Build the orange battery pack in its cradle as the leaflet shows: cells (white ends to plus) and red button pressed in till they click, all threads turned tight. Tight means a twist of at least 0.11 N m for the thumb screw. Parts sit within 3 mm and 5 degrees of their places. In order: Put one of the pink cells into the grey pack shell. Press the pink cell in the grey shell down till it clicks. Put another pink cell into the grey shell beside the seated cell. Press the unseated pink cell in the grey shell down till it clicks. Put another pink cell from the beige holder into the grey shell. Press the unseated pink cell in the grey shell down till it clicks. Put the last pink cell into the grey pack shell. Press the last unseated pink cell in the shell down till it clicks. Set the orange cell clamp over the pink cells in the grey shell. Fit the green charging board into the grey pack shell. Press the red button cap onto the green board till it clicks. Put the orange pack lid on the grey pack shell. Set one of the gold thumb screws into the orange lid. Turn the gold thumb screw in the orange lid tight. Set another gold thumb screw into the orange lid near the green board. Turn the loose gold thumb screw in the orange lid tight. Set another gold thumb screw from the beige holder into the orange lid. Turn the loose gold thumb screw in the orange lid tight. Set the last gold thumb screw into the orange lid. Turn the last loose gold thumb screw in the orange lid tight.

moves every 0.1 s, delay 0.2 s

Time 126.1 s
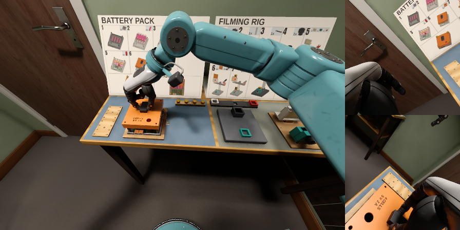C548 R475565319500600500400500505009t515529624i515562626m507545563e569532312 L406531296500600500516500401029t515484625i516423626m507456574e368520225 E491549

R500504500
R500505500
R500506500
R500506500
R500505500
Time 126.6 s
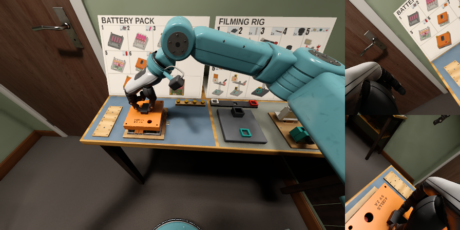C548 R475568319500600500400500505009t515529624i515562626m507545563e569534312 L406531296500600500516500401029t515484625i516423626m507456574e368520225 E491549

R500505500
R500506500
R500506500
R500505500
R500505500
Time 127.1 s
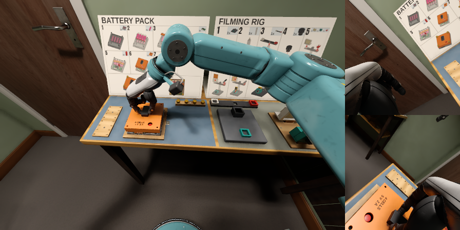C548 R475571319500600500400500505009t515529624i515562626m507545563e569535312 L406531296500600500516500401029t515484625i516423626m507456574e368520225 E491549

R500506500
hold
R500500500
hold
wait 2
R500500500
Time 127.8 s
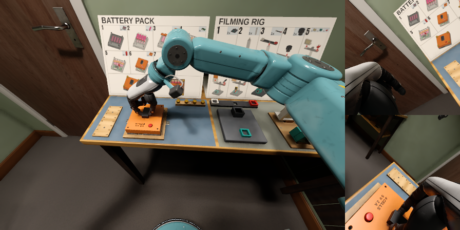C548 R475572319500600500400500505010t515529624i515562625m507545563e569537312 L406531296500600500516500401029t515484625i516423626m507456574e368520225 E491549

hold
Rt501516495i503484494
Rt500507498i501493498
Rt500499500i500501500
Rt500499500
Rt500498500i500502500
Rt500498500i500502500
Rt500496500i500505500m500500501
Rt500497500i500505500m500498504
Rt500499500m500498507
Ri500501500m499499507
Rm499500506
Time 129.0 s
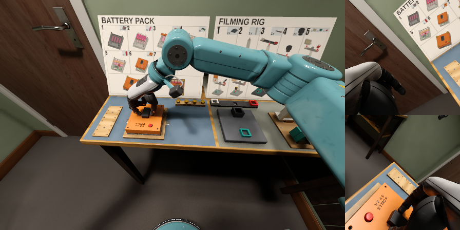C548 R475572319500600500400500505017t515524625i515569626m507543565e569537312 L406531296500600500516500401029t515484625i516423626m507456574e368520225 E491549

Rt500501500m500500502
Rm500500502
Rm500501502
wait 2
Rm500500501 Lt500499500i500502500
R500492500m500500501 L508501504t500495500i500506500
R501482500500502500500 L517502508500499500500
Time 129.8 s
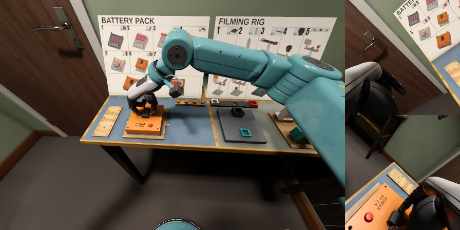C548 R475572319500600500400500505016t515525625i515569626m506543573e569537312 L406531296500600500516500401029t515484625i516423626m507456574e368520225 E491549

R511472500500509500500 L531503515500498500500t500495500i500506500
R524466501501517500500 L542503520500497500500t500495500i500504500
R539468502501521500500 L550504524500497500500t500495500
R550474501500523500500 L554505525500497500500t500496499i500505499e526473543
R556479501499523500500 L555506526500497500500t500498500i500501500e531474543
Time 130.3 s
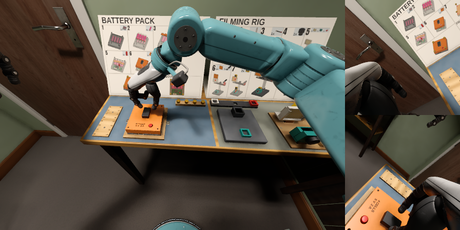C548 R480562319500600500401500517016t515525625i515569626m506543574e574530311 L418532301500600499519499402020t516478625i516430626m507456574e371515235 E491549

R558481501499523500500e548487477 L555505526501497500500e536477543
R557482502500522500500e545489474 L555505527501497500500e540482543
R557482502500522499500e542492472 L555505527501497500500e544484540
R558482501499522499500e538495470 L555505526501497499500i499500500e547487536
R558482501499522499500e536497469 L555505526501497499500
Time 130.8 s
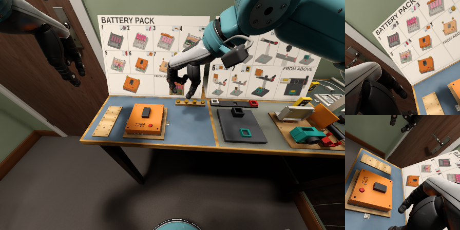C548 R505551320499600500415499552016t515525625i515569626m506543574e598523300 L443535314500600499524499403015t516475625i516432626m507456574e389502258 E491549

R557481501500522500500e533499468 L555505526500497500500
R557482501500522499500e529500469 L555506526500497500500
R557482502500523499500e524501470 L554506526501497500500
R557481502499522499500e520501472 L554505526501497500500
R554482501499521499500 L553510525501497500500
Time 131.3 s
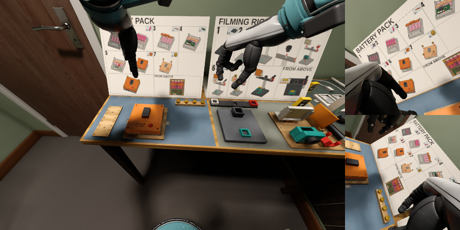C548 R538541321499600501446499584016t515525625i515569626m506543574e617522284 L475538330500600499530499405016t516475625i515432626m507456574e416497276 E491549

R550484502500519499500 L551518525501497499500
R538488502500515499500 L538533520501496499500e541527514
R526492501500510500500 L524547513501496500500e526533514
R513496500500506499500 L511554506501497500500e509538515
L504553503501497500500e499536512
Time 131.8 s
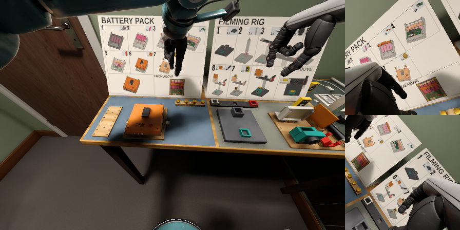C548 R565532322499600500478500598016t515525625i515569626m506543574e625524272 L501547342500600499536499407016t516475625i515432626m507456574e445504285 E491549

R500499501 L500542500e497529509
L500529499e496524506
L500515500500499500500e499517504
Le499507501
hold
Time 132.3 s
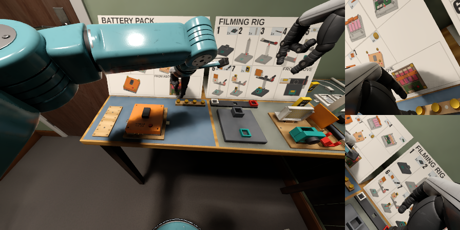C548 R569531323500600500484500599016t515525625i515569626m506543574e626524271 L504570344500600500540500408016t516475625i515432626m507456574e447521290 E491549

hold
hold
L500505500
L500510500
L500513500
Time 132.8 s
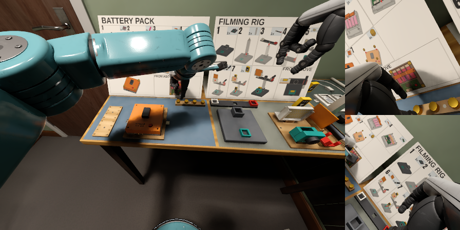C548 R569531323500600500484500599016t515525625i515569626m506543574e626524271 L504571344500600500541500409016t516475625i515432626m507456574e447523291 E491549

L500514500
L500513499
L500510500
L500505500
hold
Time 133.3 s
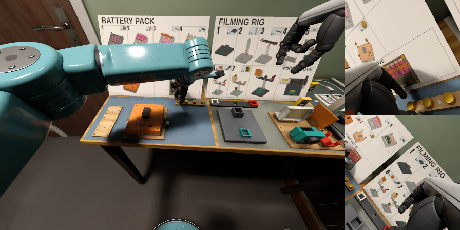C548 R568531323500600500484500599016t515525625i515569626m506543574e626524271 L504578344499600500541500409016t516475625i515432626m507456574e447526291 E491549

hold
Lt499496500i500504500
Lt500494500i501507500
Lt500494500
Lt500495500i501507500
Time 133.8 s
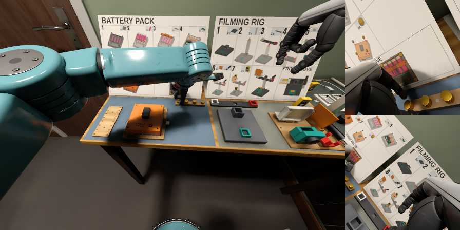C548 R568531323500600500484500599016t515525625i515569626m506543574e626524271 L504579344500600500541500409013t515473625i515434626m507456574e447527291 E491549

Lt500495500i501507500
Lt499495500i500507500
Lt500497499i500504499
Lt501493498i501507497m500500498
Lt501489496i502511495m500500497
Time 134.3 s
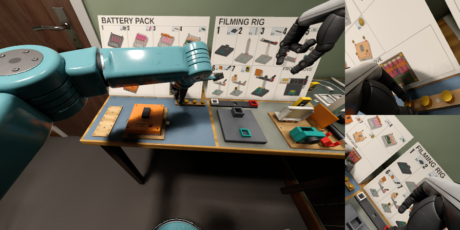C548 R569531323500600500484500599016t515525625i515569626m506543574e626524271 L504579344500600500541500409004t515468625i516441627m507456574e447527291 E491549

Lt501488496m500500497
Lt501487496i502512496m500500497
Lm500500497
Lt501488497m500500497
Lm500500497
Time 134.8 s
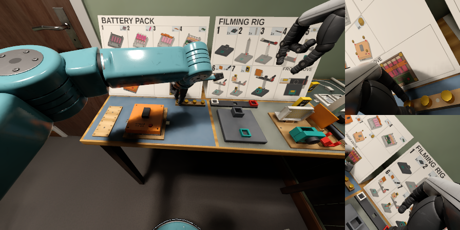C548 R569531323500600500484500599016t515525625i515569626m506543574e626524271 L504579344500600500541500409003t515467624i516442625m507456571e447527291 E491549

hold
Lm500500497
L500495500
L500486500m500500497
L499477500500495499500
L497470499500487499500
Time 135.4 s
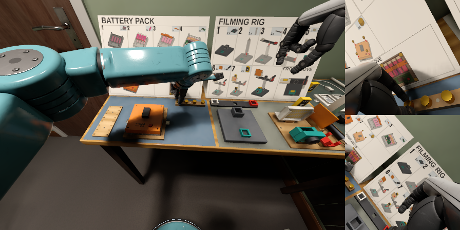C548 R569531323500600500484500599016t515525625i515569626m506543574e626524271 L504578344500600500541500409003t515467625i516441626m507456566e447527291 E491549

L491469497500478500500m500499498
L483472495500470501500
L473480493500466500500e509484496
L464487490500465500500e496485497
L457493488500465501500e488489499
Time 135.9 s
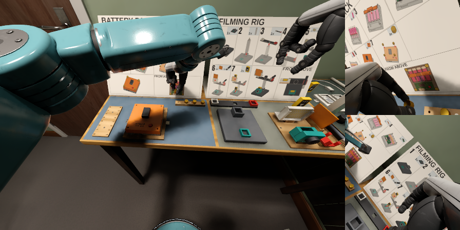C548 R568531323500600500484500599016t515525625i515569626m506543574e626524271 L500564343500600500565500424003t515467625i516441626m507455563e452520290 E491549

L453498487500464501500e482488498
L453501487500464500500e481482496
L454503487499465500500e481482495
L459507489499466500500e485489497
L466514491499467500500e490497500
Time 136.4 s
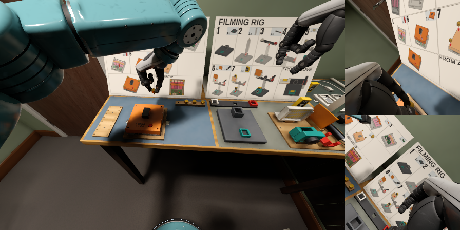C548 R568531323500600500484500599016t515525625i515569626m506543574e626524270 L481561337500600501596500473004t515467625i516441626m507455562e445513288 E491549

L477517494499472500500e495503501
L488517497500482501500
L496513499500490501500
hold
hold
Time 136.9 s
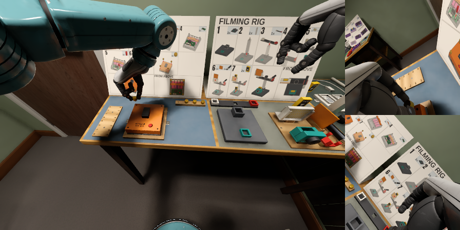C548 R569531322500600500484500599016t515525625i515569626m506543574e626524271 L464566332501600500596499528004t515467625i516441626m507455562e440511287 E491549

hold
L500501499
L501502499499501500500
L501503500
L500504500
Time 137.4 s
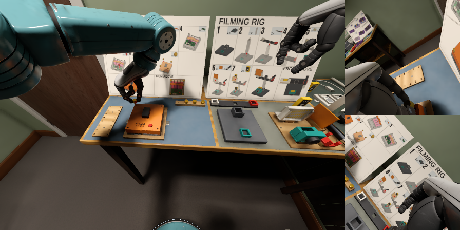C548 R569531322500600500484500599016t515525625i515569626m506543574e626524271 L464569332500600500594500533004t515467625i516441626m507455562e440512288 E491549

L500505500
L500505500
L500505500
L500505500
hold
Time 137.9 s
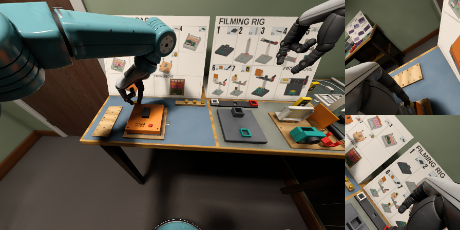C548 R569531322500600500484500599016t515525625i515569626m506543574e626524271 L464571332500600499595500533004t515467625i516441626m507455562e440513288 E491549

L500500500
hold
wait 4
L500500500500504500500
L500500500500524500500t502485495i502513495e490486495
L499500501500546500500i502514495e478473489
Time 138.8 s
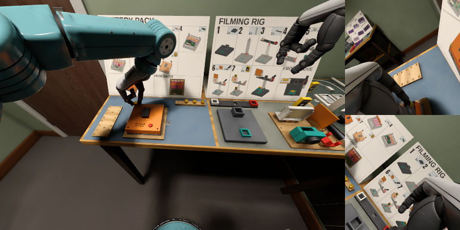C548 R569531322500600500484500599016t515525625i515569626m506543574e626524271 L464572332500600499595500532004t515467625i516442626m507455562e440514289 E491549

L499500500500557500500
L499500500500559500500
L500501501500560500500
L500500501500560499500
L500500501499560499500e447502481
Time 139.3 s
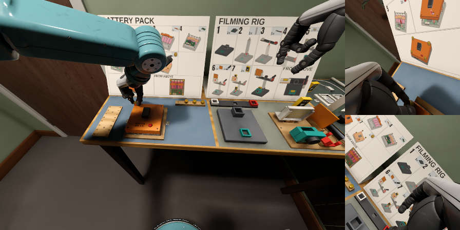C548 R569531322500600500484500599016t515525625i515569626m506543574e626524271 L464572332499600500586501448003t516466625i516441626m507455562e428505284 E491549

L500501500499559500500
L501501500500558500500e451513479
L500501500500557499500
L500501500500552499500
L500501500499546499500
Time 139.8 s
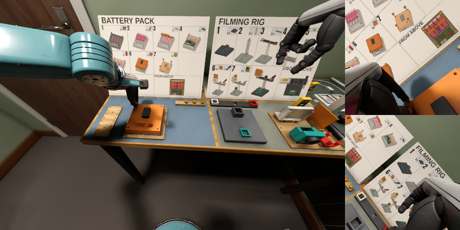C548 R568531323500600500484500599016t515525625i515569626m506543574e626524271 L464572332499600500495500400003t516466624i516441626m507455562e402507274 E491549

L500501500499543499500
L500501500500542499500e493520502
L500501500500542500500
L500501500500543500500
L500501499500548500500e515524519
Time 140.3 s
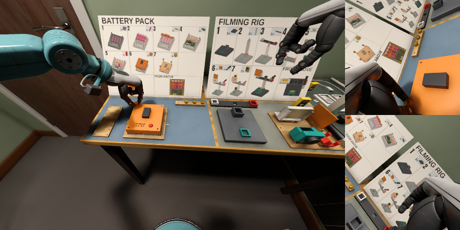C548 R569531323500600500484500599016t515525625i515569626m506543574e626524270 L464572332500600500423500436003t516466624i516441626m507455562e391517270 E491549

L500501499500553501500
L500501499500557501500
L500501499499559500500e550511531
L500501499499561500500
L500501499500557501500t501490497i502512497
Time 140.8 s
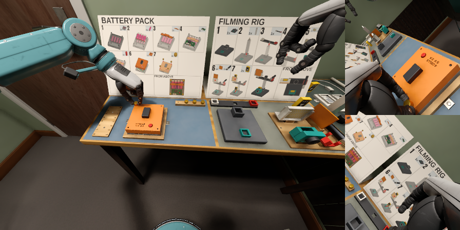C548 R568531323500600500484500599016t515525625i515569626m506543574e626524271 L464572332500600500403500522003t516466624i516441626m507455562e401529280 E491549

L500501498500535501500t500496499i500504499
L500501499500510502500t500501500i500499500
L499501500500494502500i500497500
L499500500500484502500t501500500i500497500e481497494
L499500500501467501500t501501500i500497500
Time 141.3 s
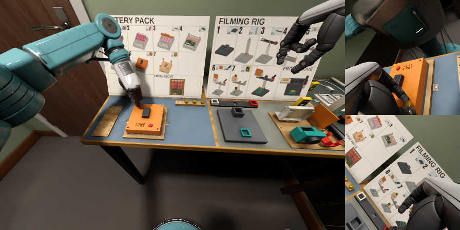C548 R569531322500600500484500599016t515525625i515569626m506543574e626524271 L464572332501600499433501575006t515468625i516441626m507455562e423531290 E491549

L499500500501451501500t500504500i499494500m500500502e446497479
L499500501500443500500t500504499m500503504
L500500501500442500500t499502500i499496500m499500505e452488470
L500500501501443499500m500502505
L499500501501445499500i500499499m499500507e473471473
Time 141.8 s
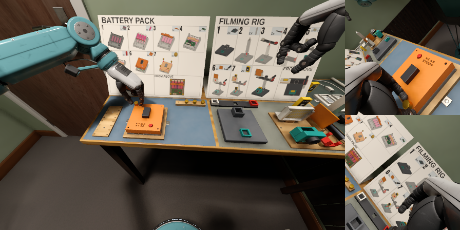C548 R569531322500600500484500599016t515525625i515569626m506543574e626524271 L464572332499600500402499521011t515471625i515435626m507456564e404529282 E491549

L499500501501450499500m500500505
L500500500501456499500m500499504e498463485
L500499500501459499500i500501500m500500502
L500499500500459500500m500500502
L500500500500459500500e511489504
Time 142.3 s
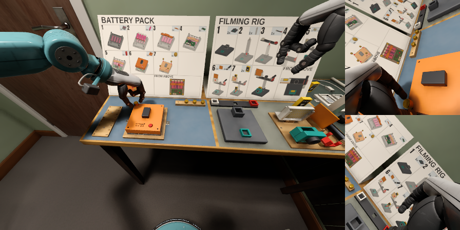C548 R569531322500600500484500599016t515525625i515569626m506543574e626524271 L464572332499600500430499428012t515472625i515433625m507457572e392515270 E491549

L500500500500457500500e510506512
L500499501501450499500
L500499501501444500500
L501499500500442500500e546487521
L500500500500441500500
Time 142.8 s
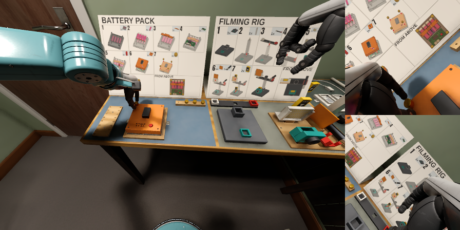C548 R569531323501600500484500599016t515525625i515569626m506543574e626524271 L464572332500600499495499400011t515472625i515434625m506457574e399509273 E491549

L499500500500441501500e551496519
L500500499500441501500e552499516
L501500499499441501500e550504514
L500500499499441501500
L501500499500441500500
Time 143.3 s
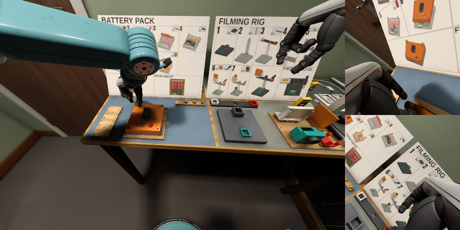C548 R569531322500600500484500599016t515525625i515569626m506543574e626524271 L463572332501600500584500446011t515472625i515434625m506457574e424505283 E491549

L501501499500447500500t500495499i500502500e526528512
L501501499500469500500t500494500i500504501
L500501499t500494500
Lt500501500i500505500
Li501507500
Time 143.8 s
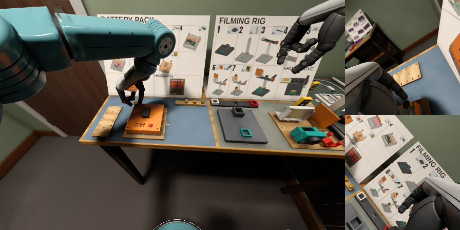C548 R569531322500600500484500599016t515525625i515569626m506543574e626524270 L464572332500600500594500534008t515469624i515435625m506457574e439514289 E491549

Li501507499
hold
Lt501493499i501505498
Lt501487497i501508497m500500497
L500500500500501500500t502484495i502512495
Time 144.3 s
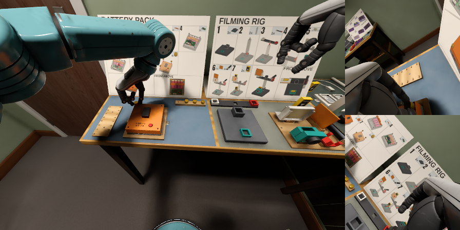C548 R569531322500600500484500599016t515525625i515569626m506543574e626524271 L464572332500600500594500534006t515470625i516443626m506457574e439515289 E491549

L500500501500516500500t501485496m500500497e496490497
L500500502500539500500m500500497e486476491
L500500502500554500500i502513495m500500497
L500500501499559500500m500500497
L500500501500560500500
L501500501500560500500m500500497
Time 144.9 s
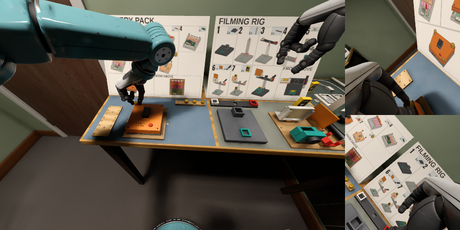C548 R569531322500600500484500599016t515525625i515569626m506543574e626524271 L464572332500600500600500498003t515467624i516442625m507456570e434508286 E491549

L501500501500560499500e451498482
L501500500499560499500
L501500499499559500500t502486496m500500497
L501501499500558500500e456517481
L501500500500554499500
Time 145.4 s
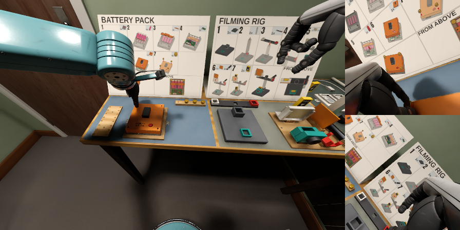C548 R569531322500600500484500599016t515525625i515569626m506543574e626524271 L464572333500600500544500410003t514468624i516442625m507456566e409505277 E491549

L501500500500549499500t502487496i502513496m500499499
L500501500500545499500
L500500500500543500500e490519499
L500500500500542500500e498518505
L501501500500542500500
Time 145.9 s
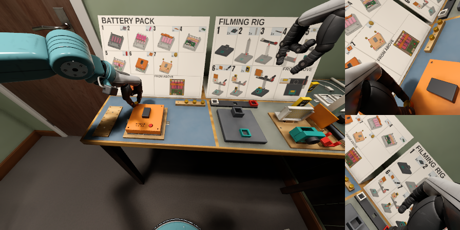C548 R569531323500600500484500599016t515525625i515569626m506543574e626524271 L464572333500600499451499413003t515467624i516442625m507456563e392516270 E491549

L500501499500546500500
L500501499500551500500
L500501499500556500500e534517527
L500501499500559500500
L500501499500560501500
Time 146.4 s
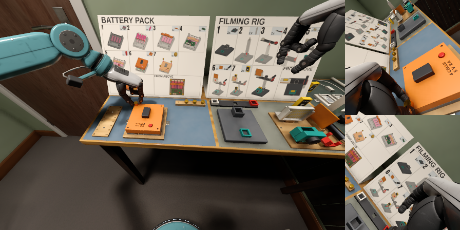C548 R569531322500600500484500599016t515525625i515569626m506543574e626524271 L464572332500600500401500483003t516467624i516442626m507455563e396527276 E491549

L500501499500560501500t500488496
L500501499500545501500t500494498i501506498e553497517
Lt500501500i500499500
L499500500501500502500
L499500500500489502500t500501500i500498500
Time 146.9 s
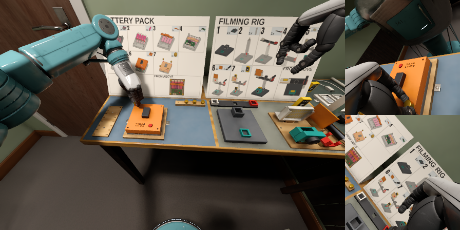C548 R568531322500600500484500599016t515525625i515569626m506543574e626524271 L464572332502600499432502574004t515468624i516442626m507455563e422531290 E491549

L500500501500474501500t500501500i499497500
L500500501501457501500t500503500i499496500e451499483
L499500501501445500500t500504500i499493500m500499503
L499500500500441499500t500503500i499493500m500500505e445491470
L500500501500442499500t500501500m500501508
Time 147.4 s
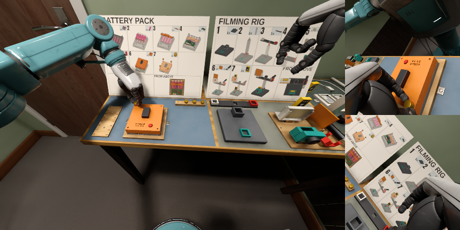C548 R569531322500600500484500599016t515525625i515569626m506543574e626524271 L464572332499600500413499549008t515470625i515439626m507455563e412530286 E491549

L500500501501445499500t500499500i500496500m499501505e468478473
L500500500501448499500e481468477
L500500500501453499500i500499500m500500502
L500499500501457499500i500502500m500500502
L500500500500458499500i500503500m500500502e510466493
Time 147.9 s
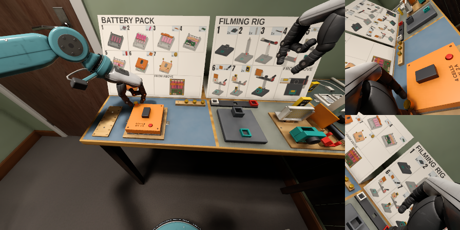C548 R569531322500600500484500599016t515525625i515569626m506543574e626524271 L464572333499600499408499460013t515472625i515432625m506456570e393521272 E491549

L500500500500458500500m500500502e513479501
L500499500500458500500m500500502e511500510
L500500500500452500500
L500500501500446500500
L501499500501442500500
